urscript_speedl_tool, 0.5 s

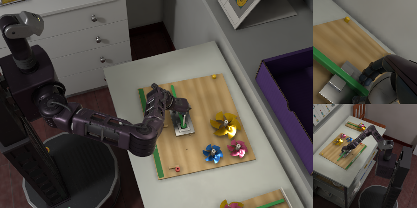R 89 1322 797, 2 100 5, 98 -3 22, 27, tips 12 19 104, 20 59 105, 5 59 105, -9 34 51, -18 34 46. Base. Camera 1358, -1 85 53, 100 1 0

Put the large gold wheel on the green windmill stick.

speedl(in_tool([-0.003, 0.007, -0.032, -0.01, 0.02, 0.00]), a=5)
rq_move(170)
set_thumb([0.000, 0.002, 0.000])
set_index([0.000, 0.000, 0.000])
set_middle([0.000, 0.000, 0.000])
set_ring([-0.001, 0.002, 0.007])
set_little([-0.002, 0.002, 0.001])
set_base([0.000, 0.000, 0.000])
